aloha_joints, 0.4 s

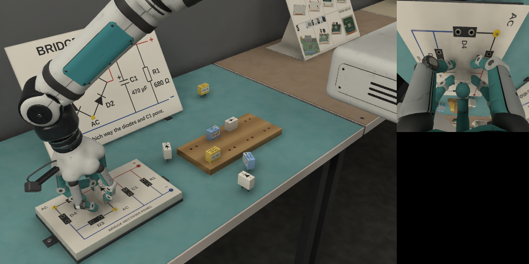R joints -47 82 50 -12 61 106, 524 423 51, -2 -29 -96, 62 -75 22, 38, tips 0 -36 146, 35 -12 147, 15 17 148, 12 -17 93, -21 -9 148. Torso joints 862. Camera -124 735 632, 62 -58 -53, -67 -74 1
[-0.813, 1.438, 0.874, -0.217, 1.068, 1.844, 0.24, 0.000, -0.036, 0.146, 0.035, -0.012, 0.147, 0.015, 0.017, 0.148, 0.012, -0.017, 0.093, -0.021, -0.009, 0.148, 0.862]

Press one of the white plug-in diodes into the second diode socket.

[-0.815, 1.432, 0.883, -0.216, 1.063, 1.846, 0.25, 0.000, -0.036, 0.146, 0.036, -0.011, 0.147, 0.019, 0.021, 0.147, 0.012, -0.017, 0.093, -0.026, -0.011, 0.147, 0.863]
